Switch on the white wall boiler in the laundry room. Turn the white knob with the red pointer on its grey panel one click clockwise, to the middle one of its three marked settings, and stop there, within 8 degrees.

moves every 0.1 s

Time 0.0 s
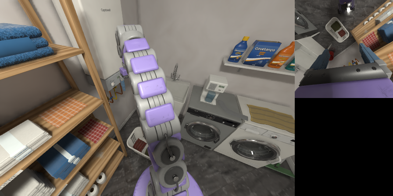C542 R474593379500600499417500444094e495532326

R501499499
R501499499 B505500500
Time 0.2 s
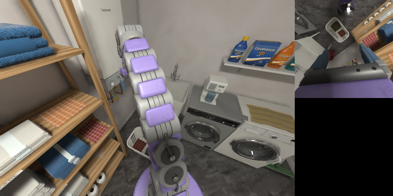C542 R474593379500600499417500444094e495532326

B518501500
B533502500
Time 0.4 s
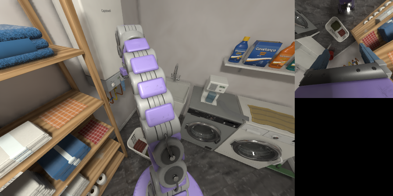C542 R474592380500600499417500444094e494532328

B539503500
B534502500
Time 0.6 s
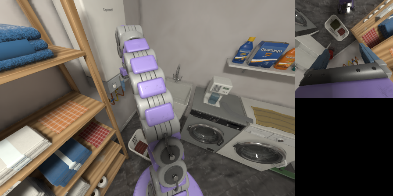C542 R474593379500600498417499444094e496532324

B520501500
hold
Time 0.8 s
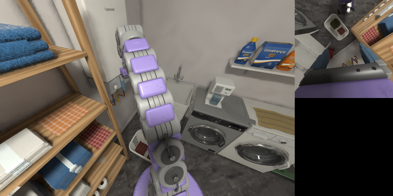C542 R474593379500600499417500444094e496531325

hold
hold
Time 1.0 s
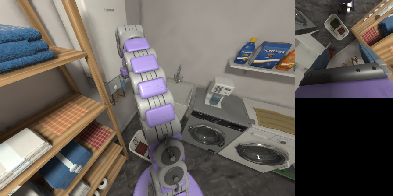C542 R474592379500600499417500444094e495531326

hold
hold
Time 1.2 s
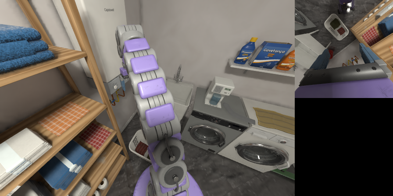C542 R474593379500600499417500444094e495531326

hold
hold
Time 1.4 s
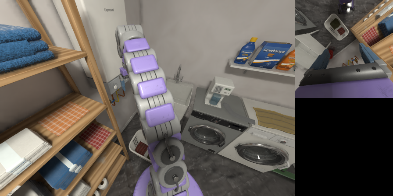C542 R474593379500600499417500444094e495532326

hold
R499502503501500502495
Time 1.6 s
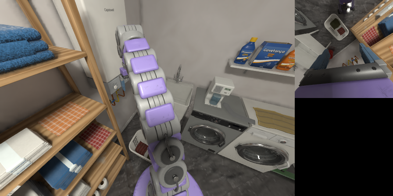C542 R474593380500600499417499444094e495532326

R497507507503500505490
R494514514505500510500
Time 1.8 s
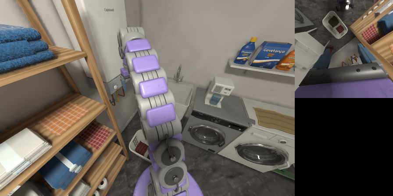C542 R473595382495600502417497444084e496532326

R492519520506500514494
R490522525507500516500
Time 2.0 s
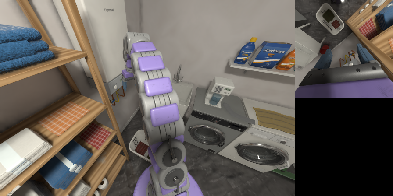C542 R471600387484599506418490444078e500533328

R489523526508500517495
R489522526509500517500
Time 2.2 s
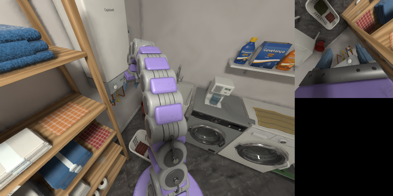C542 R468606393472595511420483443073e504536330

R489521525509500517495
R488520526509500518500
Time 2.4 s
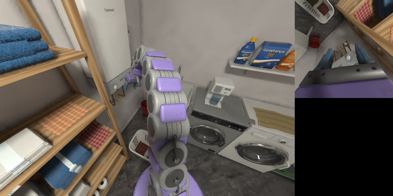C542 R465611399460590517422476442068e509539333

R488520526509501517495
R488518526509501517500
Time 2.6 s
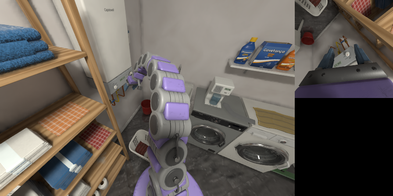C542 R463616405449583522425470441063e514544336

R486518525509500518497
R487518525509500517500
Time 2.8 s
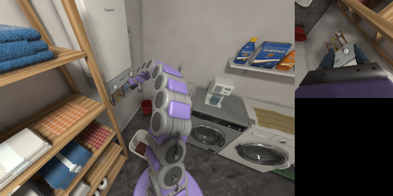C542 R460620411439574527430464438060e518550340

R487518525509501517500
R485517525509501517500
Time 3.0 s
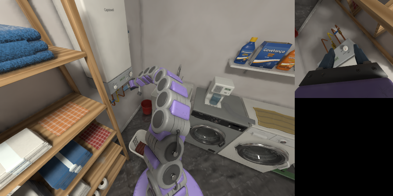C542 R457624415432567530433460437060e522559344

R485516525509501517500
R484516524509500517500
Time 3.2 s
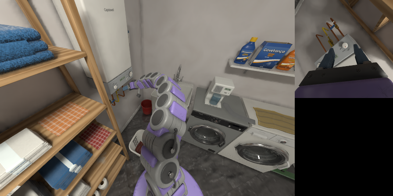C542 R453628422423553535440455434060e524569348

R484516522508500517500e492550516
R483515523508501517500e485547516
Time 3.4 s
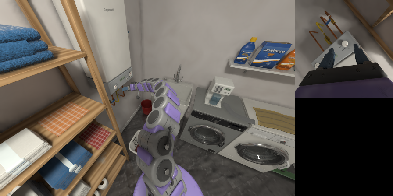C542 R451631426418544537444453432060e522580351

R481513523508501517500e478546515
R481510522508501517500e473546516
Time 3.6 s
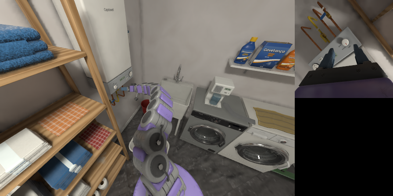C542 R445635433413528539452449429060e518589355

R480507519508501516500e471544515
R479504518508501515500e471541515
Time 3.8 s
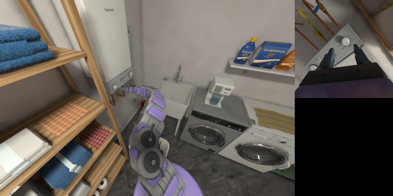C542 R442637436411519541456448427060e512599358

R479501515508501514500e472537515
R482499510506500510500e478527512
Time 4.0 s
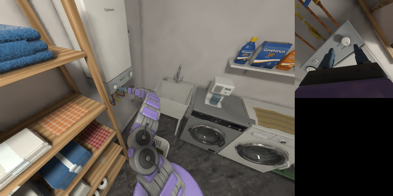C542 R438638440409507542461448424060e506606361

R488497506504500506500e485517509
R494497501502500504500e492510506
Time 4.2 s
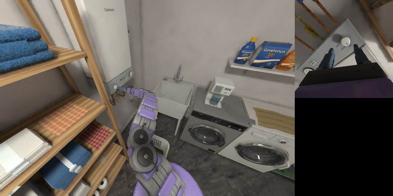C542 R435638442409501542464448423060e504610363

hold
hold
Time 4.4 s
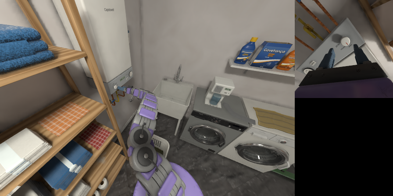C542 R435638442409500542464448423060e503611363

R500497498
hold
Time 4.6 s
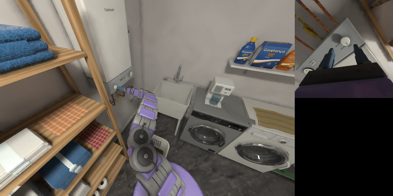C542 R435638442409500542464448423060e503610363

hold
hold
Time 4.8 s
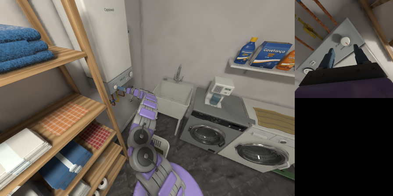C542 R435638442409500542464448423060e503610363

R500497497
hold
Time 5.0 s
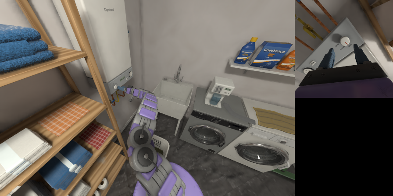C542 R435637442409500542464448423060e504610363

R501497497
hold
